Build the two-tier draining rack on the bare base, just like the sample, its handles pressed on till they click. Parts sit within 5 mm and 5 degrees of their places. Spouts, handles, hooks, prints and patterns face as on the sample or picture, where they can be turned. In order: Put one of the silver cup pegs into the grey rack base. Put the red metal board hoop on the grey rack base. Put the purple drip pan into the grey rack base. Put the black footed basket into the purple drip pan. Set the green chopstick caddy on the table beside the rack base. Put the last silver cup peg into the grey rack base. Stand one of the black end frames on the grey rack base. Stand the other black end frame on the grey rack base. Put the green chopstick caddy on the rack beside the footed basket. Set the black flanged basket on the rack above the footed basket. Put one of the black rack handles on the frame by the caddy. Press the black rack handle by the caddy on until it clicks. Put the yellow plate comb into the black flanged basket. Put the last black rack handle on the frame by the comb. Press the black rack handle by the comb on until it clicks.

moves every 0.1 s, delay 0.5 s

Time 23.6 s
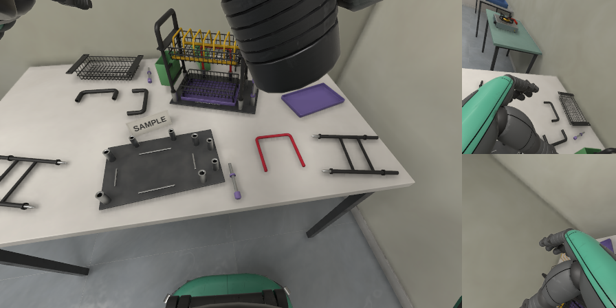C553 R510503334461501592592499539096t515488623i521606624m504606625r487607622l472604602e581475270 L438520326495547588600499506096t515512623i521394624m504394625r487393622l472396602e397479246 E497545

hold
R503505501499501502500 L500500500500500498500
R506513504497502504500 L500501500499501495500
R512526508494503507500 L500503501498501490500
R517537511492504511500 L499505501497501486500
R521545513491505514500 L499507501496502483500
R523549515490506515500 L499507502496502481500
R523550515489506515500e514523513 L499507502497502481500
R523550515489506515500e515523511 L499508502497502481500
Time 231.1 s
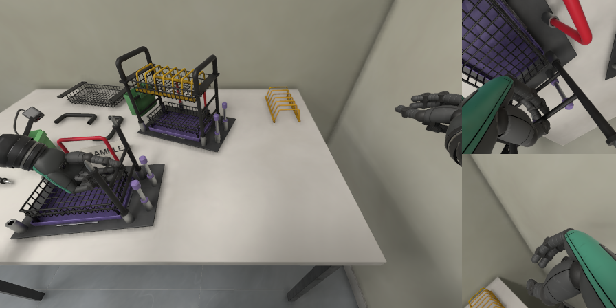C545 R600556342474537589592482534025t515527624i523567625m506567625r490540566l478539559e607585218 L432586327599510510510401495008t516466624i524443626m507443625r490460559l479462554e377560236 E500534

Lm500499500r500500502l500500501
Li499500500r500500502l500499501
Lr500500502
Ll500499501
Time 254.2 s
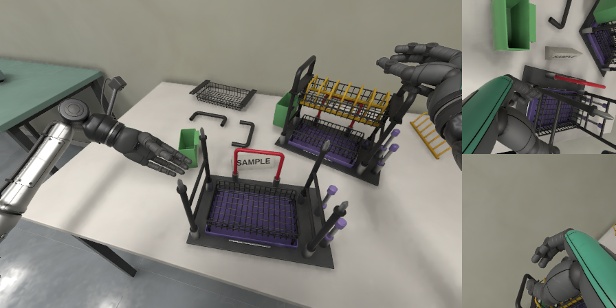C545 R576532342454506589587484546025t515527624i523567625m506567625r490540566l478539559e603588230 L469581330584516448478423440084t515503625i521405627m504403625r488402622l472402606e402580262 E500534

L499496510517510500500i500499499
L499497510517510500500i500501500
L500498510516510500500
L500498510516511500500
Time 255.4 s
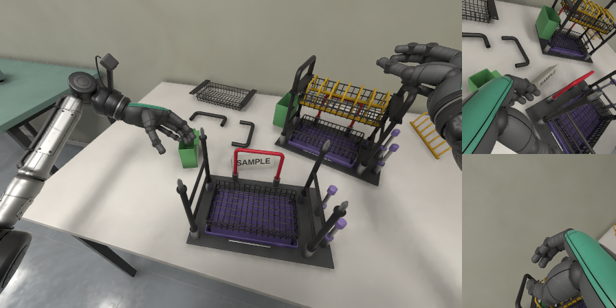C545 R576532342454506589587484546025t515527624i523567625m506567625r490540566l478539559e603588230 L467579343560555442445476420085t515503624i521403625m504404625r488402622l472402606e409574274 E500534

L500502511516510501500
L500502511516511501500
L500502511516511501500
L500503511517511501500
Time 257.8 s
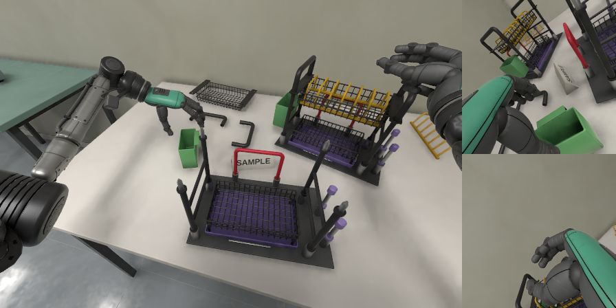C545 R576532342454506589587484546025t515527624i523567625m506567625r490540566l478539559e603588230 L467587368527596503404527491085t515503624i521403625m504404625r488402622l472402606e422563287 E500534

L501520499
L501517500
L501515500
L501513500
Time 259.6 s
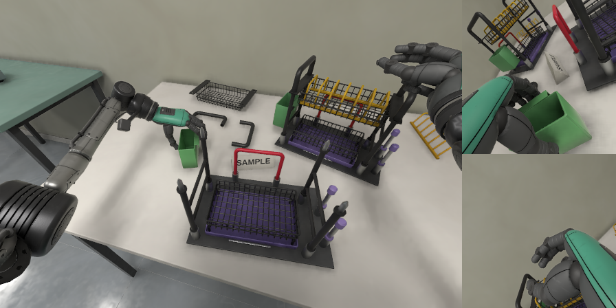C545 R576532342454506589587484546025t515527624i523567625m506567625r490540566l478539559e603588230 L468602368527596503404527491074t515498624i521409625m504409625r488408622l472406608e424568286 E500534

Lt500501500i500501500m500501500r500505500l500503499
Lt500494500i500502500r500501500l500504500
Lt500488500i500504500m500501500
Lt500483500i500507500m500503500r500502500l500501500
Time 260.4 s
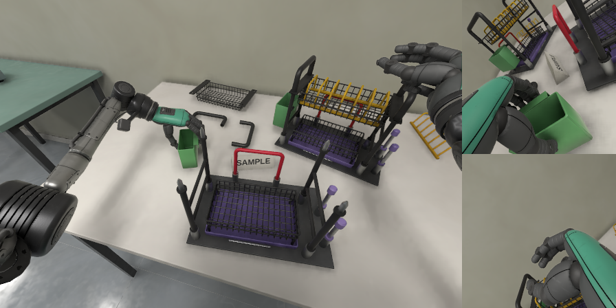C545 R576532342454506589587484546025t515527624i523567625m506567625r490540566l478539559e603588230 L468602368527596503404527491062t516493624i521416625m504416625r488416622l472416609e424568286 E500534

Lt499485499i500508500m500503500l500502500
L500498500
L500493500
L500486500l500503501
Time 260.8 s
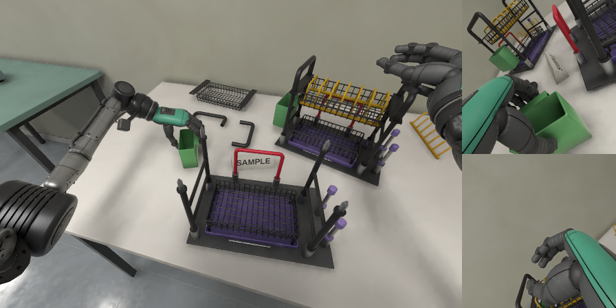C545 R576532342454506589587484546025t515527624i523567625m506567625r490540566l478539559e603588230 L468602368527596503404527491060t516492625i521417625m504417625r488417622l472417609e424568286 E500534

L500479500500499500500
L500478500
L500481499r500503500l501500500
L500488499
hold
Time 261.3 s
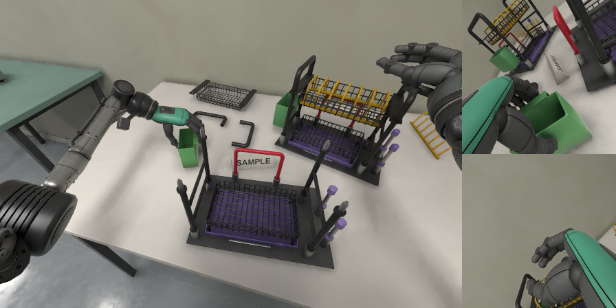C545 R576532342454506589587484546025t515527624i523567625m506567625r490540566l478539559e603588230 L468600368527596502404527491060t516493625i521417625m504417625r487417622l472417609e424567286 E500534

hold
L500500500
hold
L500500498500501500500
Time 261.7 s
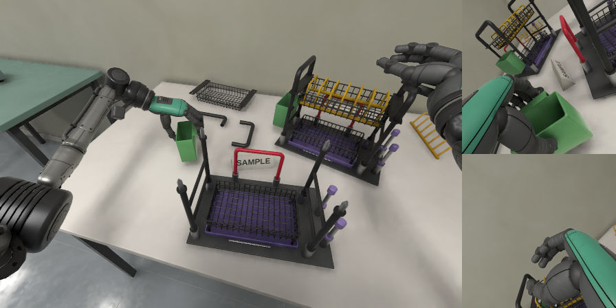C545 R576532342454506589587484546025t515527624i523567625m506567625r490540566l478539559e603588230 L468593368527596503404527490060t516492625i521417625m504417625r487417622l472418609e423566286 E500534

L499499491500502501500
L496499481500504501500
L492496466501506501500e476517480
L490494454501507500500
L491490447502507500500
L494487444502506499500
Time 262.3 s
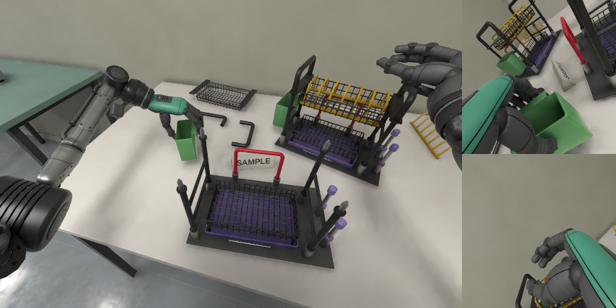C545 R576532342454506589587484546025t515527624i523567625m506567625r490540566l478539559e603588230 L468592367527596503404527491060t516492625i521417625m504417625r487417622l473417609e422566286 E500534

L501484444501505500500
L509482446499505500500
L517478450499506500500
L523476455499508500500
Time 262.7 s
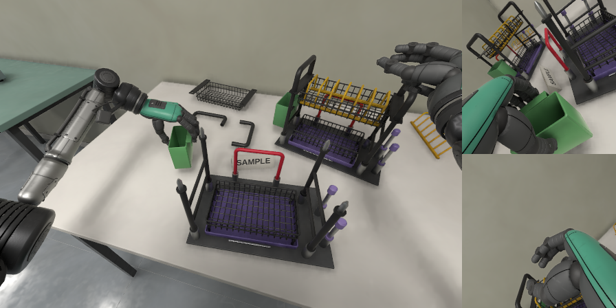C545 R576531342454506589587484546025t515527624i523567625m506567625r490540566l478539559e603588230 L464591353526597502403526499060t516492625i521417625m504417625r487417622l473417609e411574275 E500534

L528478462499510501500
L528484471499511502500
L519497483499508502500t498485499r501503499l499500500
L508509494
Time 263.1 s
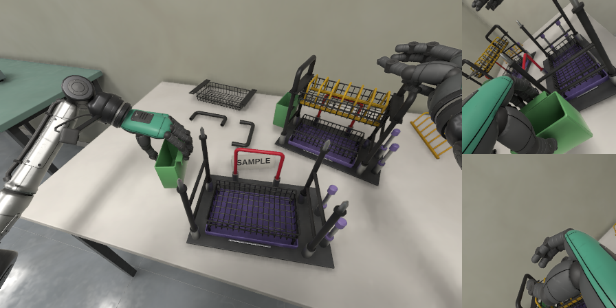C545 R576531342454506589587484546025t515527624i523567625m506567625r490540566l478539559e603588230 L465585334525597503403525505060t516492625i521417625m504417625r487417622l473417609e404578266 E500534

L501511499
L499505500
hold
hold
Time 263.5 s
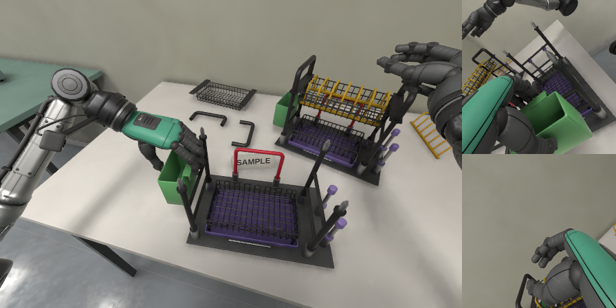C545 R576531342454506589587484546025t515527624i523567625m506567625r490540566l478539559e603588230 L476577317523597499405523519060t516492625i521417625m504417625r487417622l473417609e405579266 E500534

hold
L500503500
L500505500
L500507500
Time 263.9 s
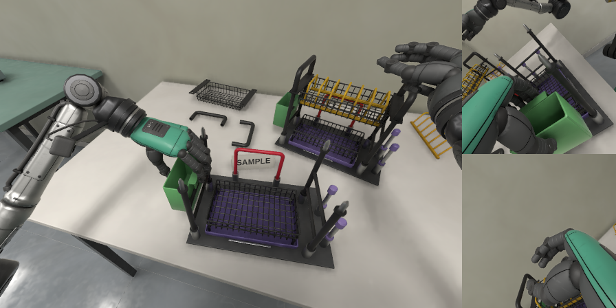C545 R576531342454506589587484546025t515527624i523567625m506567625r490540566l478539559e603588230 L476580316523597498405523520060t515492625i521418625m504417625r488417621l472417609e405580265 E500534

L500507500500499500500t500485499l500501500
L500508499
L500508499
L500509500
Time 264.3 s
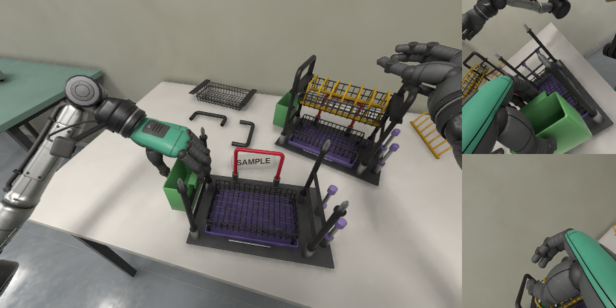C545 R576531342454506589587484546025t515527624i523567625m506567625r490540566l478539559e603588230 L476581316523597498405523520060t515492625i521418625m504417625r488417621l472417609e405581264 E500534

L500510500
L500507500
hold
hold
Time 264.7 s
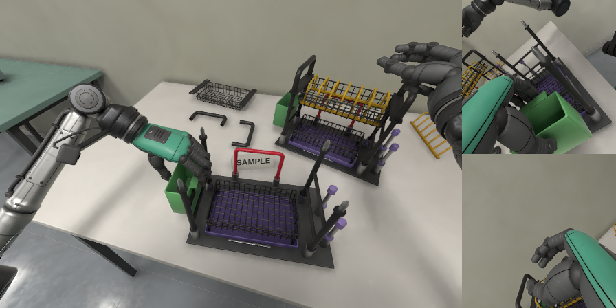C545 R576531342454506589587484546025t515527624i523567625m506567625r490540566l478539559e603588230 L476584316523597498405523519060t515492625i521418625m504417625r488417621l472417609e405581263 E500534

hold
L500500499t500492500i500504500m500502500r500501500
Lt500499500i500501500m500501500r500500501l500501500
Lt500501500i500499500m500499500r500499500l500499500
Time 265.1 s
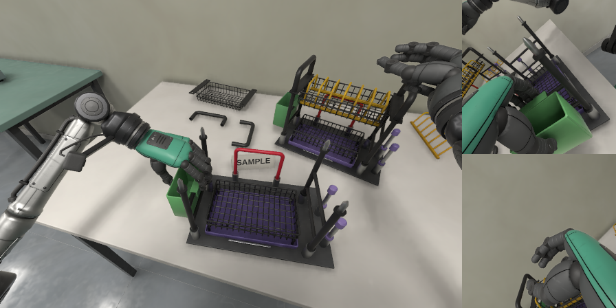C545 R576531342454506589587484546025t515527624i523567625m506567625r490540566l478539559e603588230 L476587316523597498405523519060t515492625i521418625m504417625r488417621l472417609e404582261 E500534

Lt500501500i500498500m500498500r500498500l500498500
Lt500502500i500497500m500497500r500497499l500496500
Lt500502500i500497500m500496500r500497500
Lt500508500i500490500m500490500r500490500l500492499
Lt500509500i500489500m500489500r500489500l500491498
Ll501493498
Lt500502500l500495498
Lt500499500
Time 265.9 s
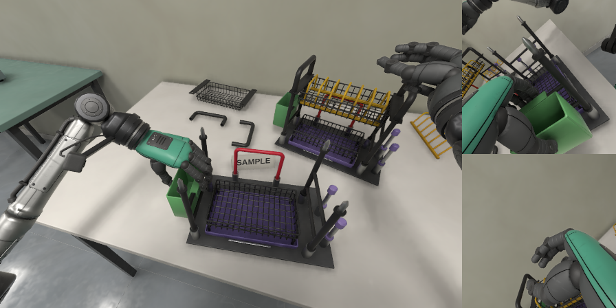C545 R576531342454506589587484546025t515527624i523567625m506567625r490540566l478539559e603588230 L476587316523597498405523519066t515496625i521414625m504414625r488414621l472413609e404583261 E500534

hold
hold
L500491500
L498481500
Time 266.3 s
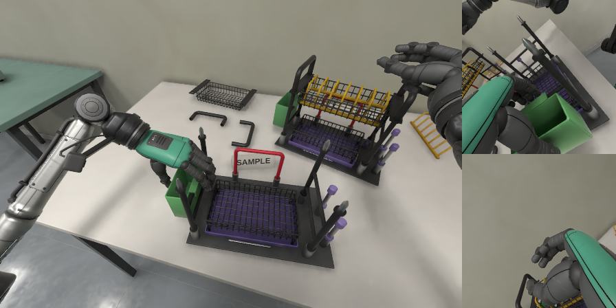C545 R576531342454506589587484546025t515527624i523567625m506567625r490540566l478539559e603588230 L476587316523597498405523519086t515504625i521404626m504404625r488403621l473404607e404583261 E500534

L493475501500496501500
L486476502500491501500
L480483503500486501500
L475492504501482501500
L473498505501481501500
L472499507501481501500
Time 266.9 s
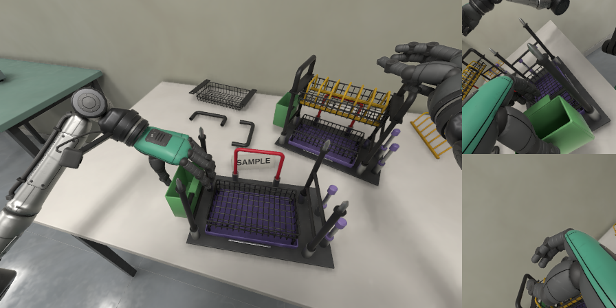C545 R576531342454506589587484546025t515527624i523567625m506567625r490540566l478539559e603588230 L476583316523597498405523519085t515503625i521404626m504403625r488403621l472402606e404581263 E500534

L472500509500481501500
L471501510500481502500
L471502512501481502500
L470502513501481502500
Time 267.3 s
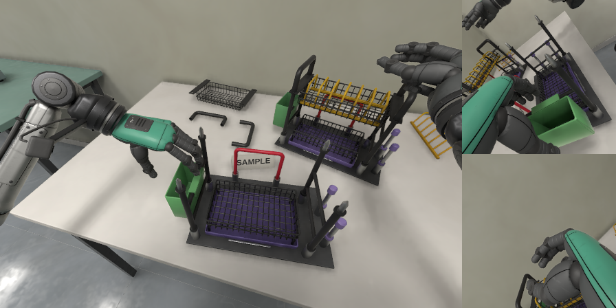C545 R576531342454506589587484546025t515527624i523567625m506567625r490540566l478539559e603588230 L467577318521598504402521499085t515503625i521404626m504403625r488403621l472402606e397579257 E500534

L470503514501481501500
L469503515501481501500
L469504516501481502500
L468504518501481502500
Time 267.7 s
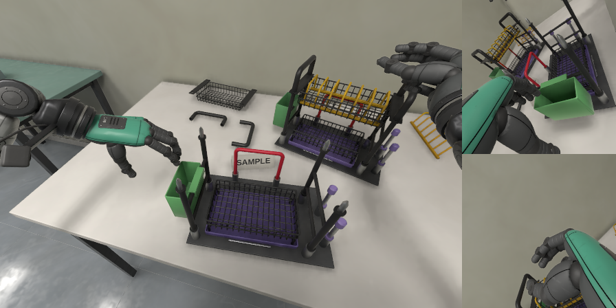C545 R576531342454506589587484546025t515527624i523567625m506567625r490540566l478539559e603588230 L456577322518598509406519473085t515503625i521404626m504403625r488403621l472402606e391577249 E500534

L468504519501480502500
L467504520501480502500
L467505521501481502500
L466506522501481501500
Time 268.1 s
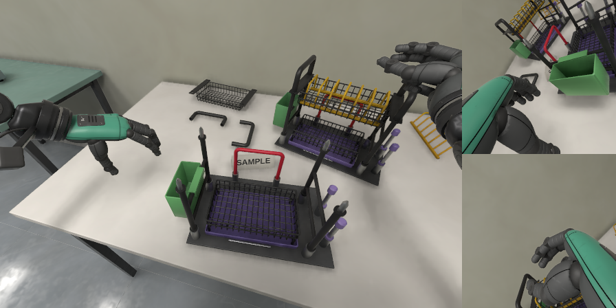C545 R576531342454506589587484546025t515527624i523567625m506567625r490540566l478539559e603588230 L443579328513598514416519449085t515503625i521404626m504403625r488403621l472402606e388576243 E500534

L466506523501481501500
L465506524501481502500
L465506526501481502500
L465507527501480502500
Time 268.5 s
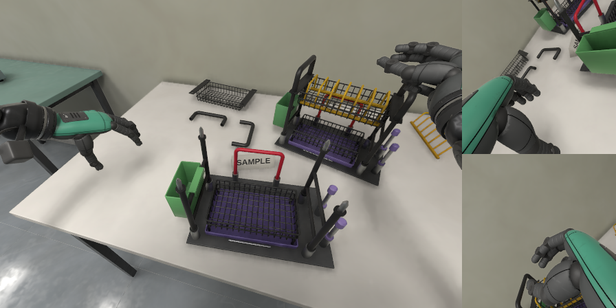C545 R576531342454506589587484546025t515527624i523567625m506567625r490540566l478539559e603588230 L430580336506598518433518428085t515503625i521404626m504403625r488403621l472402606e386575241 E500534

L465508528501480502500
L464508528501481502500
L464509530502481502500
L464509531502481502500
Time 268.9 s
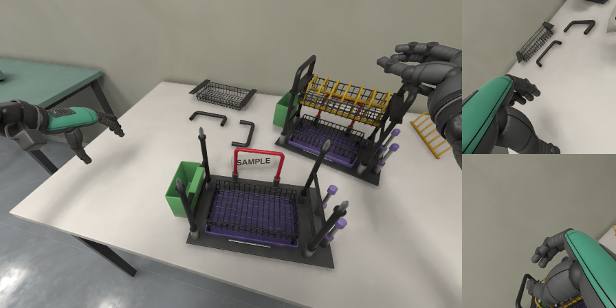C545 R576531342454506589587484546025t515527624i523567625m506567625r490540566l478539559e603588230 L417583345501598520451518415085t515503625i521404626m504403625r488403621l472402606e386574241 E500534

L463509532501481502500
L463509533501481502500
L463510535501480502500
L463511536502480502500
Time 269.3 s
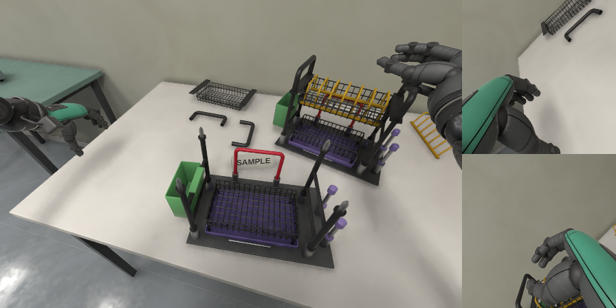C545 R576531342454506589587484546025t515527624i523567625m506567625r490540566l478539559e603588230 L400586357493598519479517404085t515503625i521404626m504403625r488403621l472402606e388574248 E500534

L465510535502482502500
L468510532501484502500
L476507525501488502500
L484504518501491502500
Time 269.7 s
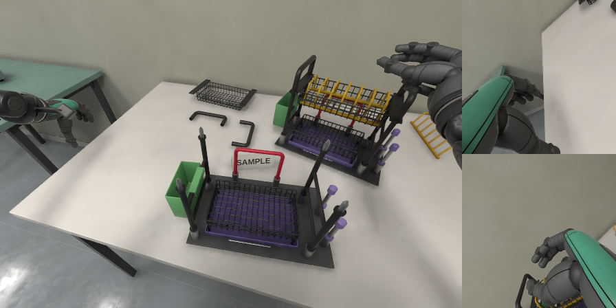C545 R576531342454506589587484546025t515527624i523567625m506567625r490540566l478539559e603588230 L385590370486597517505518402085t515503625i521404626m504403625r488403621l472402606e393573260 E500534

L492502509
hold
hold
L500499500
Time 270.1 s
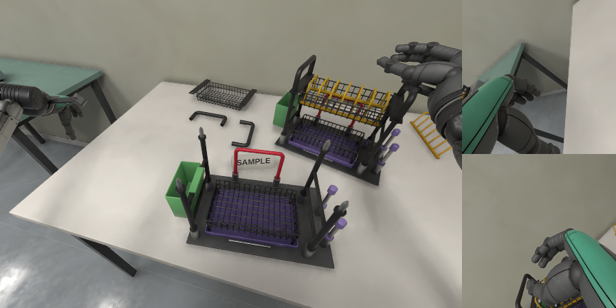C545 R576531342454506589587484546025t515527624i523567625m506567625r490540566l478539559e603588230 L373594382481597515526519405085t515503625i521403626m504403625r488403621l472402606e399569270 E500534

hold
Li500499500
Lt500502500i501497500m500498500r500507500l500502501
Lt500506499i502494499m501495500r500533493l502520504
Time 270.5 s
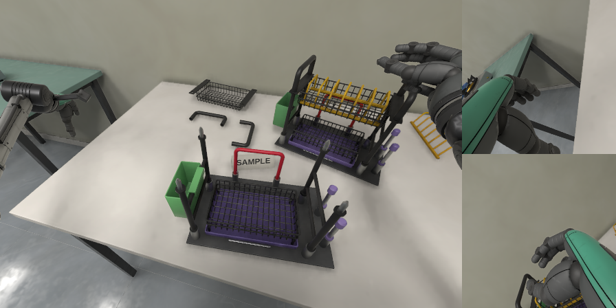C545 R576531342454506589587484546025t515527624i523567625m506567625r490540566l478539559e603588230 L368596387479597514533520408085t515503625i521403626m504403625r488403621l472402606e403565276 E500534

Lt500508499i503493499m502492500r501552470l506548494
Lt500507499i502494499m502492500r502546454l507556467
Lr502523455l504535453
Lr501505474
Ll499499483
